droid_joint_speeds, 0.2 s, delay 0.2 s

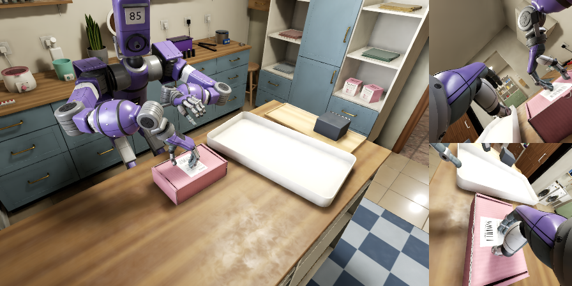R joints 124 37 -78 78 96 -71 -21, 627 -117 87, 0 -10 -100, 50 86 -8, 40, tips 15 19 125, 21 75 126, 4 74 125, -12 75 121. L joints 101 30 -79 138 -22 -101 67, 526 25 163, 85 5 -53, -53 12 -84, 60, tips 15 -9 125, 21 -84 126, 4 -84 125, -13 -85 122. Torso joints 300. Base. Camera 1208 -502 685, -59 55 -60, 67 75 3

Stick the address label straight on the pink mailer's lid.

[-0.03, 0.17, -0.04, 0.37, -0.04, 0.07, 0.21, 0.58, 0.000, 0.000, 0.000, 0.000, 0.000, 0.000, 0.000, 0.000, 0.000, 0.000, 0.000, 0.000, -0.01, 0.02, 0.00, -0.01, 0.00, 0.02, 0.01, 0.38, 0.000, 0.000, 0.000, 0.000, 0.000, 0.000, 0.000, 0.000, 0.000, 0.000, 0.000, 0.000, 0.002, 0.000, 0.000, 0.00]
